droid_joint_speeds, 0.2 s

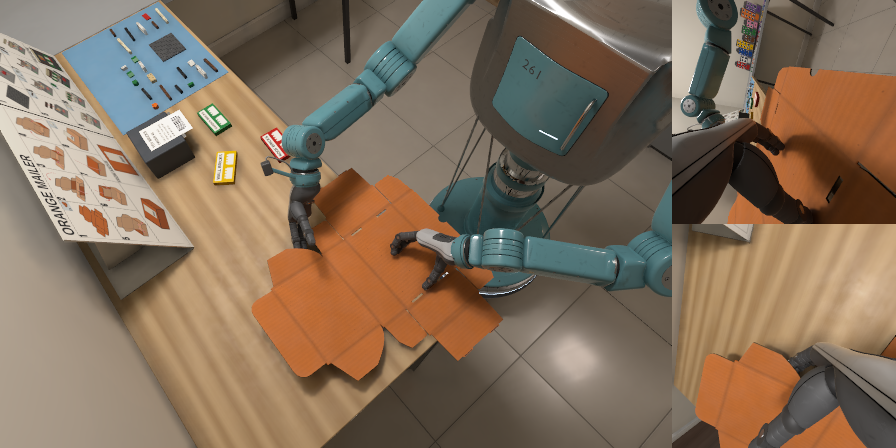R joints 46 12 -18 64 50 -65 114, 663 -117 72, 45 88 -18, 16 -27 -95, 96, tips 15 -12 123, 21 107 124, 4 106 126. L joints 37 26 -49 98 51 -51 -60, 501 46 15, 51 -6 -86, 6 100 -4, 84, tips 11 3 124, 18 -96 125, 4 -96 125. Torso joints 304. Base. Camera 802 225 892, -24 -38 -89, -77 63 -6

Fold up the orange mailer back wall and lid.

[0.00, 0.00, 0.00, 0.01, 0.00, 0.00, 0.00, 0.00, 0.000, 0.000, 0.000, 0.000, 0.000, 0.000, 0.000, 0.000, 0.000, -0.04, 0.02, -0.01, 0.01, -0.02, 0.04, 0.00, 0.14, 0.000, 0.000, 0.000, 0.000, 0.000, 0.000, 0.000, 0.000, 0.000, -0.001, 0.000, 0.000, 0.00]
